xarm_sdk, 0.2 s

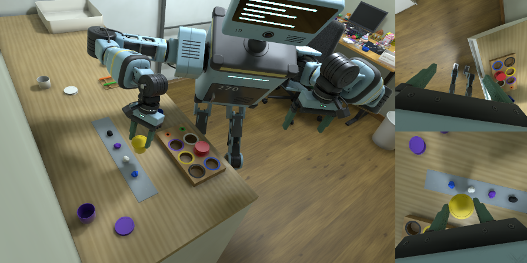R 444 -403 113, 26 -16 -95, -51 -86 1, 56. L 487 112 282, 0 0 -100, 0 -100 0, 110. Base. Camera 1061 -338 791, -70 14 -70, 4 99 16
right.set_servo_cartesian([444.1, -403.3, 112.7, 179.6, -17.7, -30.8])
right.set_gripper_position(432)
left.set_servo_cartesian([486.5, 111.8, 281.8, 179.9, 0.0, 0.1])
left.set_gripper_position(850)
base.move(0.0, 0.0, 0.0)

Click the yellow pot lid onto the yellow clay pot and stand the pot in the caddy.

right.set_servo_cartesian([442.7, -348.1, 113.1, 179.8, -17.6, -32.8])
right.set_gripper_position(342)
left.set_servo_cartesian([486.5, 112.0, 281.7, 179.9, 0.0, 0.1])
base.move(0.0, -0.1, 0.0)
